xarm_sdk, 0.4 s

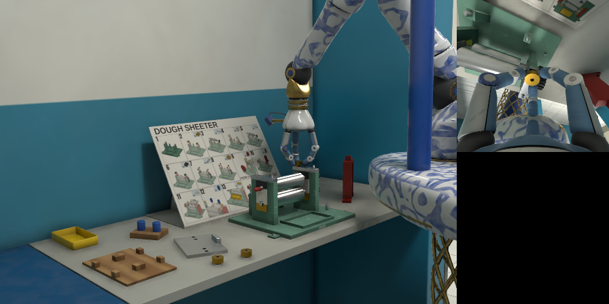R 292 323 152, 1 1 -100, 39 -92 0, 27, tips 0 -23 146, 19 11 146, -18 10 146. Base. Camera -1122 774 407, 97 -17 -15, -18 -98 -3
arm.set_servo_cartesian([291.9, 322.8, 152.1, -179.8, -0.6, 23.0])
arm.set_gripper_position(163)
arm.move_thumb(0.0, -22.6, 145.8)
arm.move_index(19.1, 10.5, 146.4)
arm.move_middle(-17.6, 10.3, 146.0)
base.move(0.0, 0.0, 0.0)

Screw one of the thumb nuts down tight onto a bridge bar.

arm.set_servo_cartesian([293.2, 323.1, 152.8, -180.2, -0.6, 79.1])
arm.set_gripper_position(193)
arm.move_thumb(0.0, -24.2, 145.8)
arm.move_index(21.1, 11.5, 146.4)
arm.move_middle(-20.9, 12.5, 146.1)
base.move(0.0, -0.1, 0.0)
